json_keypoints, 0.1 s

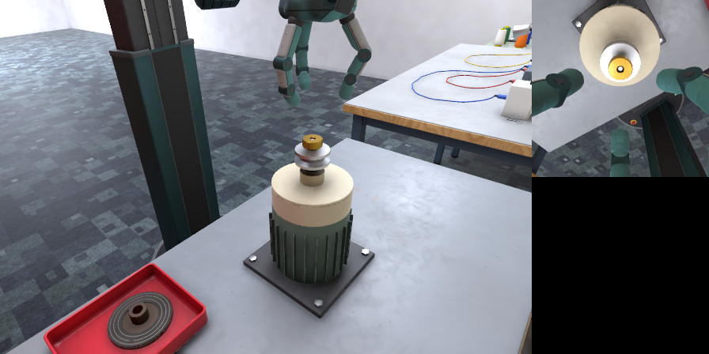R 550 -239 1076, 0 0 -100, -95 -31 0, 70, tips 0 -44 152, 37 22 153, -37 21 153. Base. Camera 774 -670 1224, -51 68 -53, 82 57 -5
{"arm": {"points": [550.3, -238.9, 1196.2, 593.0, -225.3, 1076.2, 507.8, -252.8, 1076.1], "thumb": [0.0, -43.6, 152.4], "index": [37.3, 21.5, 152.6], "middle": [-36.8, 21.3, 152.8]}, "base": [0.0, 0.0, 0.000]}

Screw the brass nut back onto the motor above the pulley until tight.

{"done": true}
